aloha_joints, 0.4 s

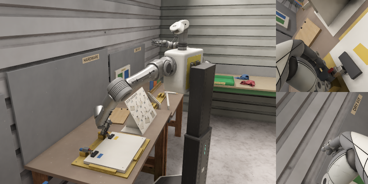R joints -2 66 35 122 -108 37 -75, 535 -383 621, 63 77 11, 78 -62 -4, 104, tips 9 -10 133, 25 112 135, 7 113 135, -11 113 131. L joints -6 86 -46 101 -33 21 55, 397 452 64, 27 7 -96, -32 95 -2, 17, tips 16 -34 134, 26 -67 136, 7 -67 135, -11 -46 60. Torso joints 900. Base. Camera -648 1398 809, 59 -75 -31, -79 -61 0
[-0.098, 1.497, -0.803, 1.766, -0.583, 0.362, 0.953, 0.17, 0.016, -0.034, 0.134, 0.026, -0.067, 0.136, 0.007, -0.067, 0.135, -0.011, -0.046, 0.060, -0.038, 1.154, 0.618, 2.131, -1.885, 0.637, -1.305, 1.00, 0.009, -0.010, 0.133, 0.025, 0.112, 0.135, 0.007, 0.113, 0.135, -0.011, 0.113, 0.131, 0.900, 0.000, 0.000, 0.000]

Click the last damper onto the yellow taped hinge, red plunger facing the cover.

[-0.084, 1.472, -0.819, 1.739, -0.592, 0.366, 0.948, 0.02, 0.017, -0.053, 0.128, 0.024, -0.058, 0.133, 0.006, -0.059, 0.132, -0.011, -0.046, 0.060, -0.033, 1.156, 0.613, 2.129, -1.889, 0.638, -1.301, 1.00, 0.009, -0.010, 0.133, 0.025, 0.112, 0.135, 0.007, 0.113, 0.135, -0.011, 0.113, 0.131, 0.900, 0.000, 0.000, 0.000]
